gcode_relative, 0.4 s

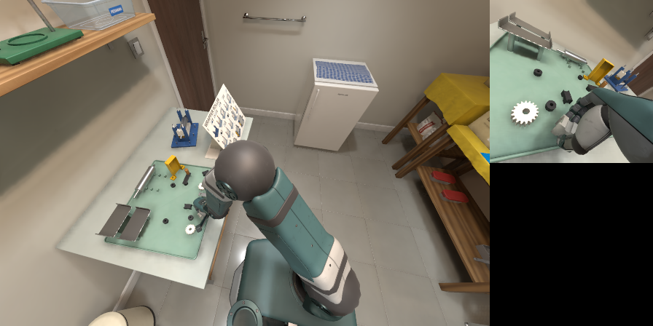R 235 444 42, -12 8 -99, 57 82 0, 33, tips 15 23 124, 21 71 126, 4 71 125. Base. Camera 12 189 803, 59 13 -80, 21 -98 0

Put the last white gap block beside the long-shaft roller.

G91 G1 X-0.1 Y0.1 Z-0.5 A0.0 B0.0 C0.0 S22.0
M100 (thumb) -0.1 5.0 0.0
M100 (index) 0.0 -6.0 0.0
M100 (middle) 0.0 -4.7 0.0
